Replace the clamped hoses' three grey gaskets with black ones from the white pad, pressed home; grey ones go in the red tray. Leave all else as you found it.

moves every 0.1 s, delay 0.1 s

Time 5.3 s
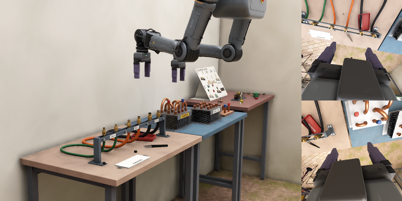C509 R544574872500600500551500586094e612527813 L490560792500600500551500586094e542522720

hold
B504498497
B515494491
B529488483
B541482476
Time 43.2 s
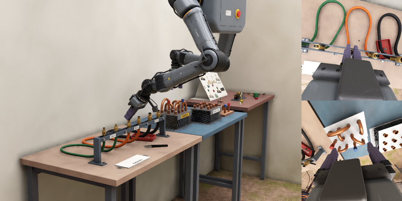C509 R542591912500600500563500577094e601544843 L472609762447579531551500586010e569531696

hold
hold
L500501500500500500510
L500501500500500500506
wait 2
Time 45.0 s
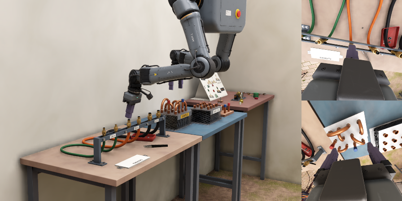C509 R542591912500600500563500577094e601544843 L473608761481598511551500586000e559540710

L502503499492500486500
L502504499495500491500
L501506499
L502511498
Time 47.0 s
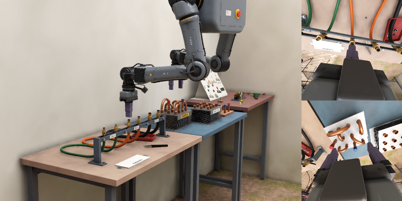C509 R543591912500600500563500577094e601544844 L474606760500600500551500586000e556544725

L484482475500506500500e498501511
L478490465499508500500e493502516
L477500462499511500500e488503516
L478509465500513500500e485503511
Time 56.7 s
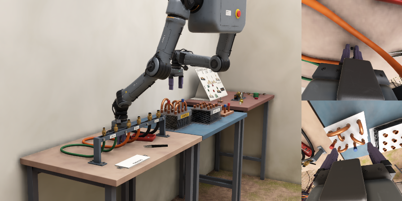C509 R542591912500600500563500577094e601544843 L462651784500600500596500473015e511542731

hold
hold
hold
hold
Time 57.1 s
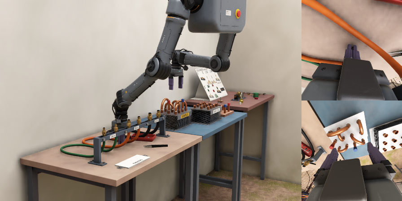C509 R542591912500600500563500577094e601544843 L462651783500600500596500473004e511542731

hold
L500494500
L500486500
L501474496e515504485
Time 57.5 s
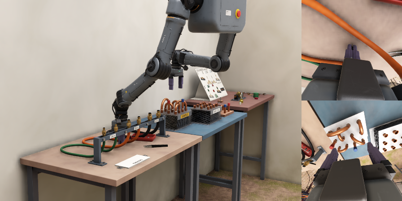C509 R542591912500600500563500577094e601544843 L463649784500600500596500473004e512543729

L502463491
L503459481
L501458472
L497459468
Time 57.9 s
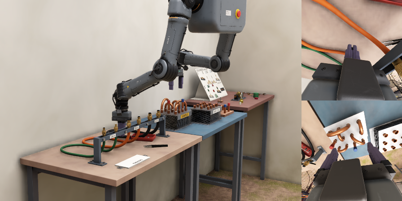C509 R543591912500600500563500577094e601544843 L463635779500600500596500473004e520544722

L493461467
L491464464
L492468459
L494475454
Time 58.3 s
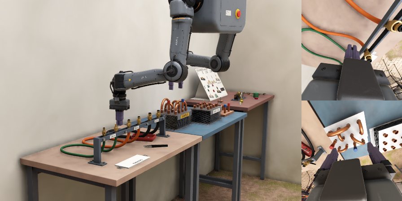C509 R542591912500600500563500577094e601544843 L461618765500600501596500473004e531546722

L495482452e516501527
L497489455e513500521
L500495462
L500499473
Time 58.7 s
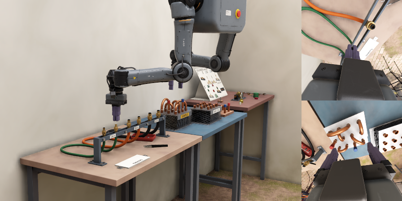C509 R542591912500600500563500577094e601544843 L459609744500600500596500473004e539546733

L500500484
L500501493
hold
hold
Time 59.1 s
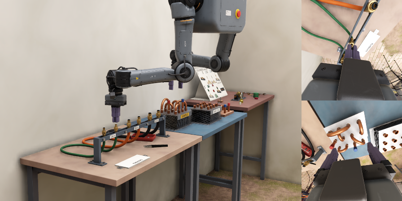C509 R542591912500600500563500577094e601544843 L459609736500600500596500473005e539546734

hold
hold
hold
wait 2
L500502500
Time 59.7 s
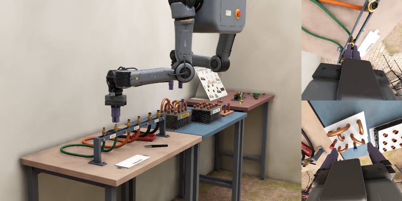C509 R542591912500600500563500577094e601544844 L459609736500600500596500473006e539546734

L500504500
L500505499
L500505500
L500504500
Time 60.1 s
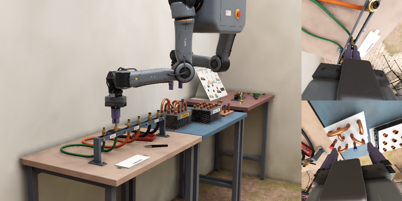C509 R542591912500600500563500577094e601544844 L459611736500600500596500473006e539546731

L500504500
hold
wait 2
L500501501500500500510
L500501501500500500506
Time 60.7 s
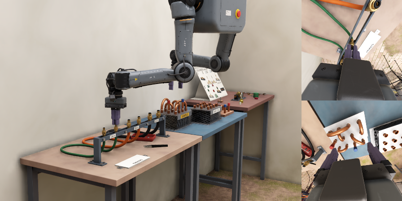C509 R542591912500600500563500577094e601544843 L459612736500600500596500473006e539546728

hold
hold
L499498499
L499493499
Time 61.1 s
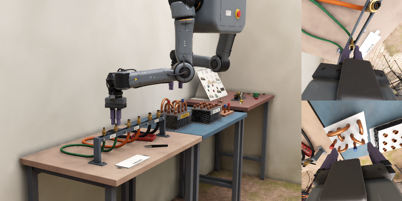C509 R542591912500600500563500577094e601544844 L459612736500600500596500473016e539546728

L500493501501500500483
hold
L500499500
hold
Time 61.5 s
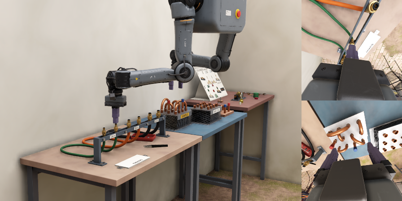C509 R542591912500600500563500577094e601544844 L459610736500600501596500473000e539546732

L500501500
L500504500
L501508499
L502513499
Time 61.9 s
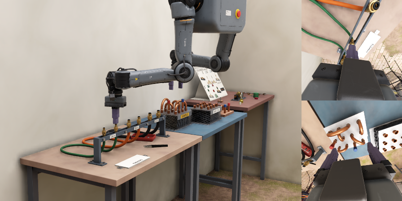C509 R542591912500600500563500577094e601544844 L459611736500600500596500473000e539546731

L503515500
hold
hold
hold
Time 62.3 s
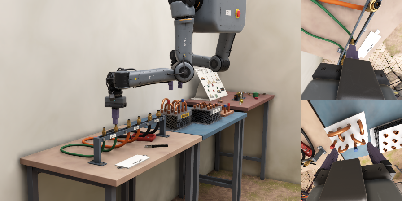C509 R542591912500600500563500577094e601544843 L459611736500600500596500473000e539546729

hold
L502507500
L501500501
L501499501e504499502
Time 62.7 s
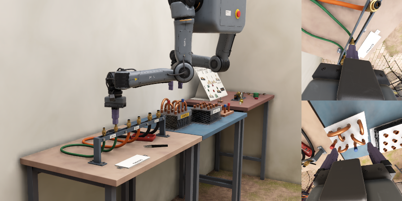C509 R542591912500600500563500577094e601544843 L459611736500600501596500473000e539546730

L500499500e511498499
Le513498500
Le512499501
Le511500500
